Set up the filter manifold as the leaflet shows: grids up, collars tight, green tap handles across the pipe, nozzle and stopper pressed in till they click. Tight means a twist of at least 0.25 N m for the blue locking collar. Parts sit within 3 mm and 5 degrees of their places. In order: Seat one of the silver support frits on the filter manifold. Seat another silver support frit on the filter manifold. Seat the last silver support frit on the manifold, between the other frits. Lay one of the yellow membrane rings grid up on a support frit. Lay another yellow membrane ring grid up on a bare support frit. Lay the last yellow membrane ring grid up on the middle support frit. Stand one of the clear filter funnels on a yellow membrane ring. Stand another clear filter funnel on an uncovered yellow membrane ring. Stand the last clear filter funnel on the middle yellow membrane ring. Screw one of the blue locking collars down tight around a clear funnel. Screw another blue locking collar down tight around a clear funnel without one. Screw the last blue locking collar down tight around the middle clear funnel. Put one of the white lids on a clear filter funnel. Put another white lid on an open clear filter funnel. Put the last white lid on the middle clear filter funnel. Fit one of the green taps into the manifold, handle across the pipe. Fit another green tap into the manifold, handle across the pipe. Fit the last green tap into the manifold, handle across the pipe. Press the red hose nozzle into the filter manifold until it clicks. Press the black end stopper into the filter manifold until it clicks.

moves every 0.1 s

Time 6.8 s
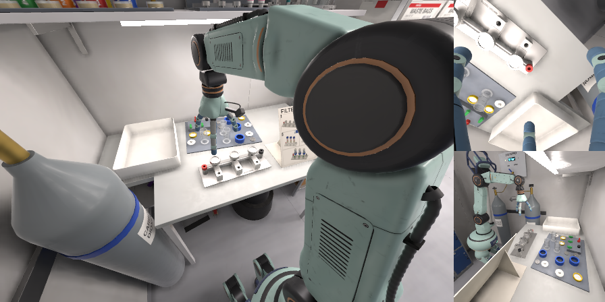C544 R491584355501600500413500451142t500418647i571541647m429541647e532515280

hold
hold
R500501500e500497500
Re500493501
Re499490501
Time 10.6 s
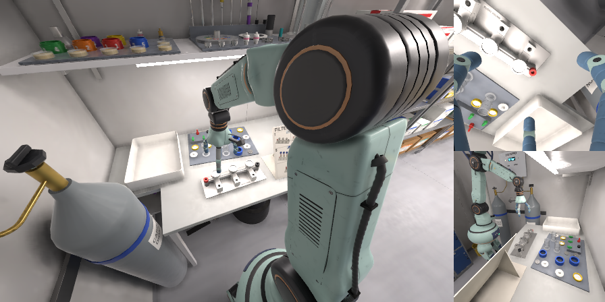C544 R495614358500600499411500454123t500430647i560535647m440535647e529515288

R522509504500508500500t500506500i490495500m510495500
R525510505500509500500t500506500i489494500m511494500
R528512506500510499500t500506500i489494500m511494500
R529513506500510499500t500507500i490494500m510494500
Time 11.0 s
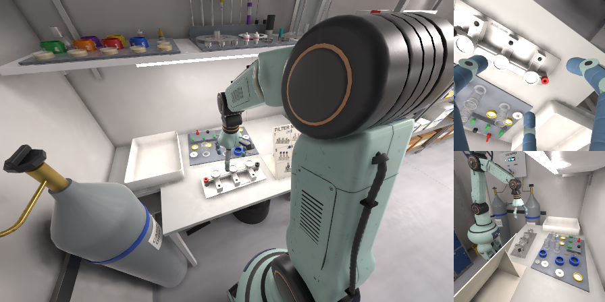C544 R506619360500600499406500466100t500438646i548528647m452528647e531515289

R530513505500511500500t500508500i490494500m510494500
R530512506501512500500t500508500i490494496m510494496
R530512506501512499500t500509500i490494492m510494492
R529512506500512499500t500509500i488493487m512493487
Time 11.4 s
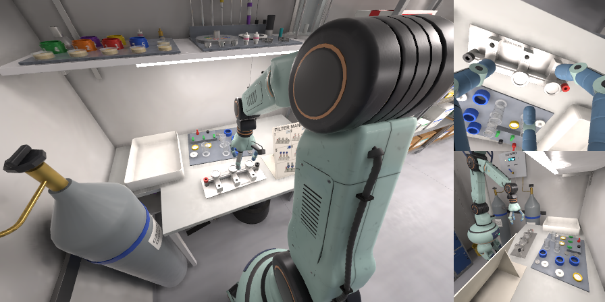C544 R519624362500600500401500483074t500448646i535521643m465521643e534516292

R529513505500512500500t500510498i490494490m510494490
R529513505500512500500t500512493i496498494m504498494
R528512505500511499500t500512490i497498498m503498498
R526511505500511499500t500512488i497498499m503498499
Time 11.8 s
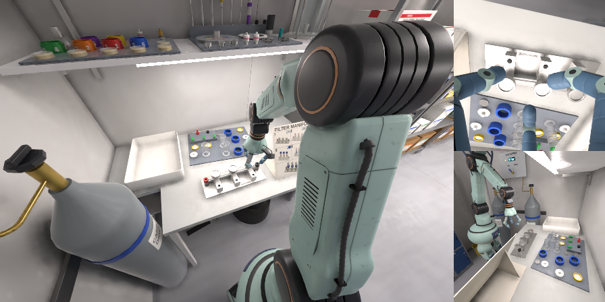C544 R531630365500600499400500501051t500462640i527516633m473516633e537517296

R523509504500510499500t500510494i497498498m503498498
R520509504500509500500t500509498i488493493m512493493
R518508504501508500500t500498501i499500500m501500500
R516506503501507499500t500498499
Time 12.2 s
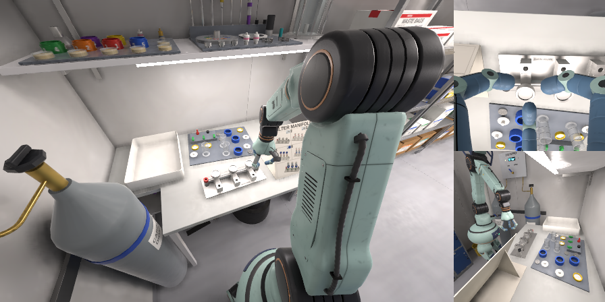C544 R540634366500600499401500515032t500472635i519511629m481511629e540518299

R513505502500505499500t500499498
R510505502t500501499i502501501m498501501
R507504502t500506497i490494495m510494495
R504501501t500502499i501500500m499500500
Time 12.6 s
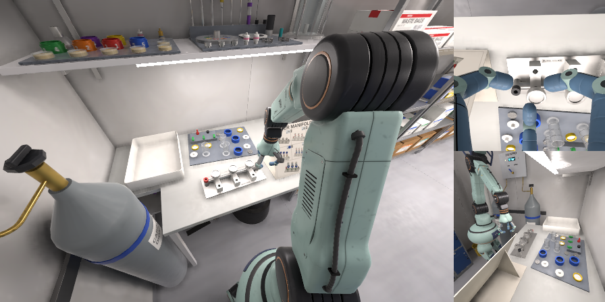C544 R545636367500600499402500519037t500471633i522513632m478513632e541519301

hold
hold
hold
hold
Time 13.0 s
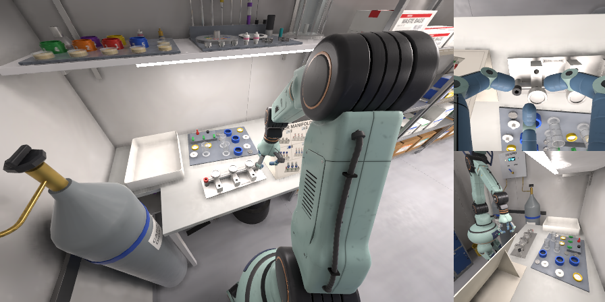C544 R545636367501600499402501519039t500473632i524514632m476514632e541519301

B501497504
B504492511
B508487518
B511482525
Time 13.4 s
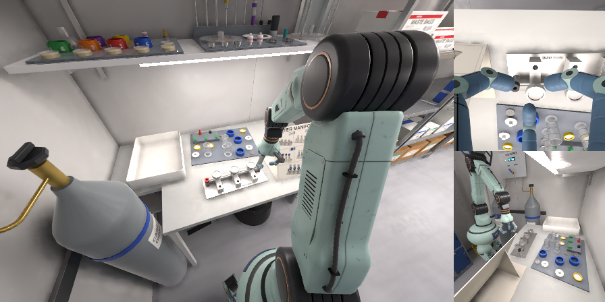C544 R545636367501600500402501519039t500473632i524514632m476514632e541519300

B513477532
B515473537
B517470542
B519468546
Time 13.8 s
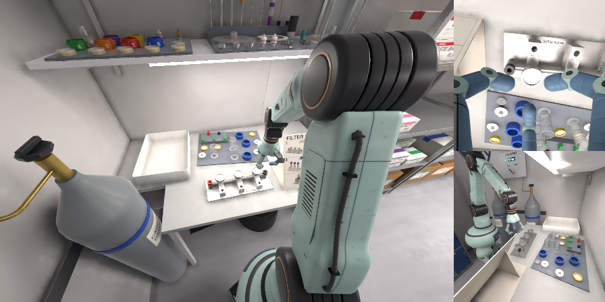C544 R545636367501600499402501519039t500473632i524514632m476514632e541519299

B520466549
B521465550
B521466549
B520466548
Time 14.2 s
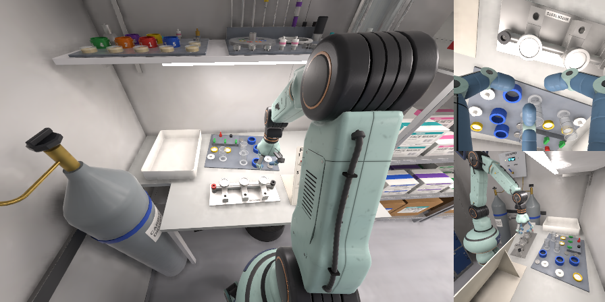C544 R545636367501600499402501519039t500473632i524514632m476514632e540519299

B519468546
R500500499 B518469544
B516473538
B514476534
